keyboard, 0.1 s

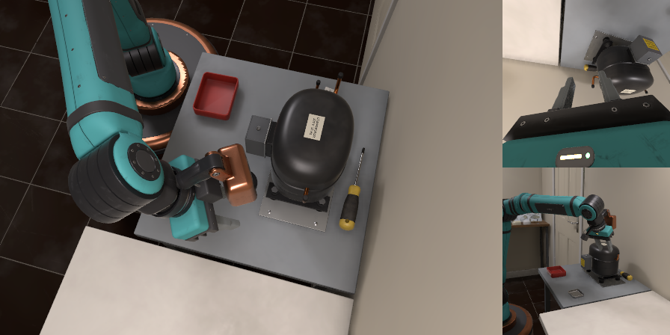R -55 627 175, 50 86 8, -25 5 97, 44. Camera 864, -2 93 37, 100 3 0

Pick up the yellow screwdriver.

> d9 f6 s3 q2 l1
